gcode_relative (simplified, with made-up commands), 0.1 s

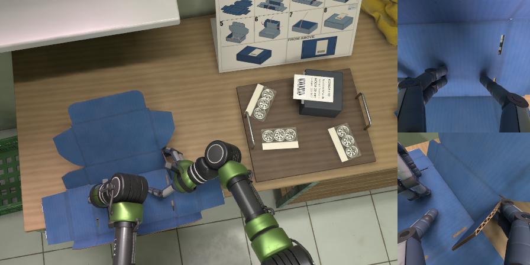R 552 76 29, 37 66 -66, 89 -46 4, 97, tips 0 -57 146, 12 57 146, -12 56 147. L 497 210 20, 6 -1 -100, 7 100 0, 59, tips 0 39 146, 12 -37 146, -12 -38 147. Base. Camera 280 0 1354, 27 -4 -96, -17 -98 0

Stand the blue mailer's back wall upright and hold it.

T1 G91 G1 X-6.7 Y-0.2 Z0.3 A-0.2 B-1.7 C0.8 S96.0
T2 G91 G1 X0.0 Y0.0 Z0.0 A0.0 B0.0 C0.0 S63.6
T2 M100 (thumb) 0.0 1.2 0.2
